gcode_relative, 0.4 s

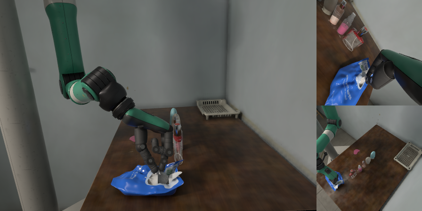R 66 -482 71, -17 -30 -94, 85 -53 2, 0, tips 22 47 152, 25 66 154, 9 56 79. Camera -293 -857 385, 68 69 -27, 70 -71 -5

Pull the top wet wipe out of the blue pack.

G91 G1 X-0.1 Y-0.2 Z25.5
